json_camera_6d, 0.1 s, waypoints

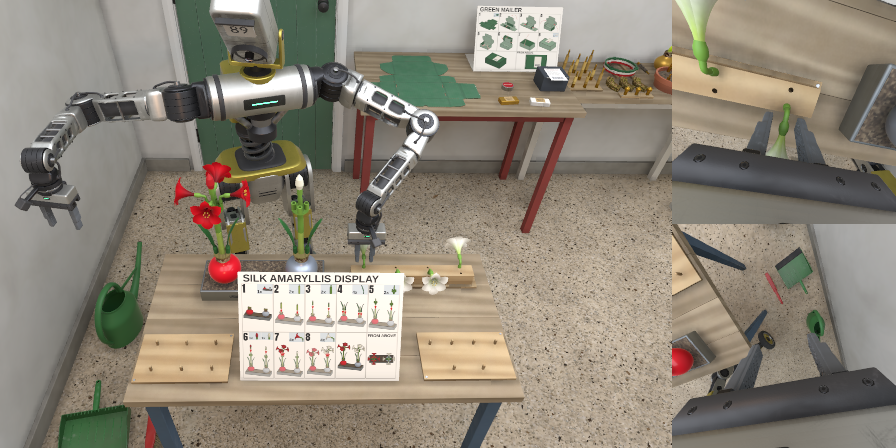R -733 -3 1414, -3 73 68, -99 -12 8, 64. L 87 104 1614, -3 77 64, -100 -1 -4, 32. Base. Camera 1254, 3 -73 -68
{"right": {"position": [-0.733, -0.003, 1.414], "rotation": [-0.139, 0.673, -0.727, -0.990, -0.116, 0.082], "gripper": 0.064}, "left": {"position": [0.087, 0.104, 1.614], "rotation": [0.031, 0.637, -0.770, -0.999, -0.005, -0.044], "gripper": 0.032}, "base": [0.000, 0.000, 0.000]}

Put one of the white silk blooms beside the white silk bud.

{"right": {"position": [-0.733, -0.003, 1.414], "rotation": [-0.139, 0.673, -0.727, -0.990, -0.116, 0.083], "gripper": 0.064}, "left": {"position": [0.086, 0.104, 1.615], "rotation": [0.031, 0.637, -0.771, -0.999, -0.005, -0.044], "gripper": 0.032}, "base": [0.000, 0.000, 0.000]}
